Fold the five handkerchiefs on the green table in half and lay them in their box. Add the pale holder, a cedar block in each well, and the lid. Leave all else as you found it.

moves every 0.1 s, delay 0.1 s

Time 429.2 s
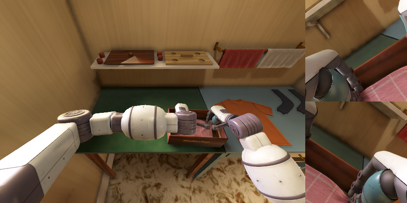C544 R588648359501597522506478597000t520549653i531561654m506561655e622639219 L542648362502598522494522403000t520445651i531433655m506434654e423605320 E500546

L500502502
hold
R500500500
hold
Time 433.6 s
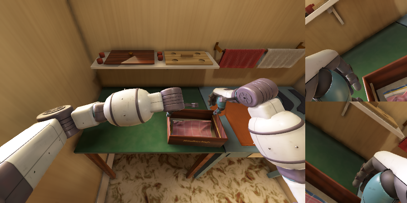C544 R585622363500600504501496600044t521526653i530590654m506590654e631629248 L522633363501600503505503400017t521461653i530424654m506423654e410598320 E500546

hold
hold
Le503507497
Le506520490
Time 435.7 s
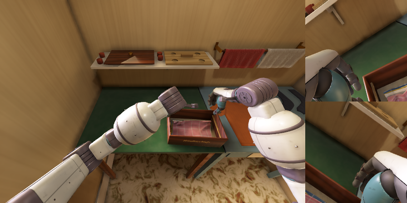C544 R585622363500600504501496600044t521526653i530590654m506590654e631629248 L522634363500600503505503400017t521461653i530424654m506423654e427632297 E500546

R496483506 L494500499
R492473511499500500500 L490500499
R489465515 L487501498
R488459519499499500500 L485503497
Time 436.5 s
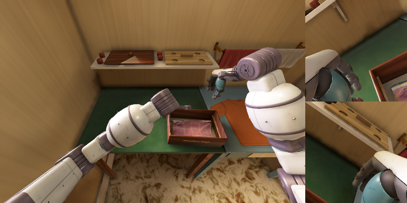C544 R578599373500600502500498600044t521526653i530590654m506590654e627620274 L514635362500600503505503400017t521461653i530424654m506423654e420633294 E500546

R485460528e510453540 L485509497
R485463528e502460537 L486512497
R486467527e498465533 L487513497
R487474523e499470526 L489512498
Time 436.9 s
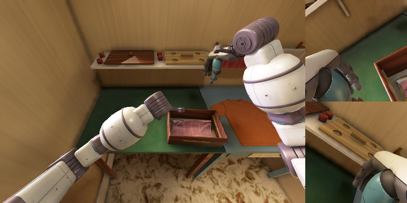C544 R572583384500600502500498600044t521526653i530590654m506590654e629603291 L508638360500600503505503400017t521461653i530424654m506423654e414634290 E500546

R491480518e499476518 L492508499
R496490510 L496504499
hold
R501500500500500500500
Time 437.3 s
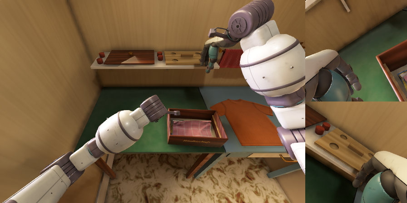C544 R568575392500600502500498600044t521526653i530590654m506590654e628594299 L505642360500600503505503400017t521461653i530424654m506423654e411635287 E500546

hold
hold
Le504504497
Le513513488
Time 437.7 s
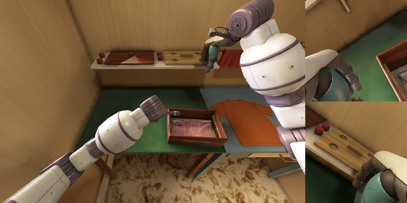C544 R568575392500600502500498600044t521526653i530590654m506590654e628594299 L505642360500600503505503400017t521461653i530424654m506423654e410635286 E500546

Le522521480
R500500500 L501501499e528524476
Le530523475
Le531521475
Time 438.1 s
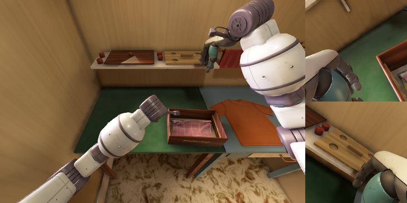C544 R568575392500600502500498600044t521526653i530590654m506590654e628594299 L505642360500600502505502400017t521461653i530424654m506423654e418642280 E500546

Le527516479
hold
hold
hold
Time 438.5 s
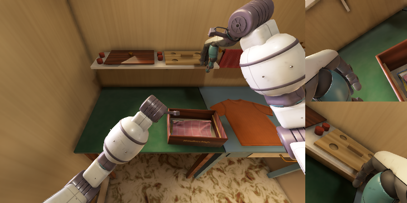C544 R568575392500600502500498600044t521526653i530590654m506590654e627594300 L505642360500600502505502400017t521461653i530424654m506423654e428649272 E500546

R499500501
R497496509 L498501500
R493493519 L495502499
R488490532 L491504498
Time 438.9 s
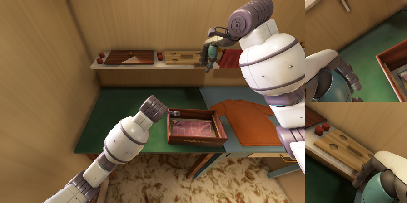C544 R567574393500600502500498600044t521526653i530590654m506590654e627594301 L505642360500600503505503400017t521461653i530424654m506423654e427648272 E500546

R485489541 L488506498
R485490549 L485508498
R486492552 L483509497
R487497554 L481509496
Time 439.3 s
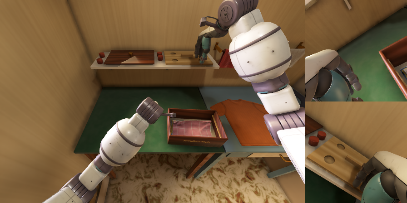C544 R563570408500600501500499600044t521526653i530590654m506590654e618588311 L500644359500600503505503400017t521461653i530424654m506423654e424649269 E500546

R488500554 L481509496
R490505552 L480510496
R492508548 L481510496
R495509539 L483507497
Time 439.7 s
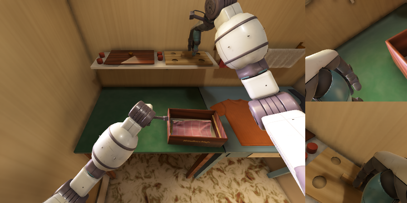C544 R558570429500600501500499600044t521526653i530590654m506590654e605581322 L493648357500600503505503400017t521461653i530424654m506423654e417650263 E500546

R497507529 L488506497
R499505515 L494503498
hold
hold
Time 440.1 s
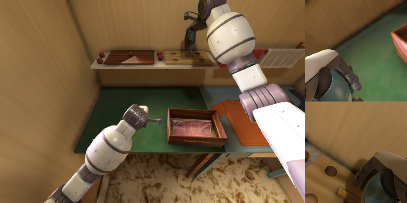C544 R556573442500600501500499600044t521526653i530590654m506590654e598578326 L487650356500600503505503400017t521461653i530424654m506423654e412650259 E500546

R501500500
hold
Le505503497
Le516508491
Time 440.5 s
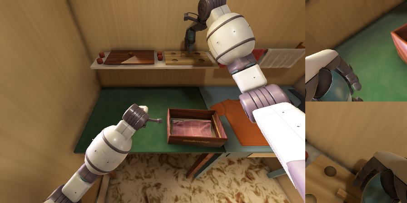C544 R556573442500600502500498600044t521526653i530590654m506590654e599578326 L487650356500600503505503400017t521461653i530424654m506423654e412650260 E500546

Le526512485
Le532513482
Le531512483
hold
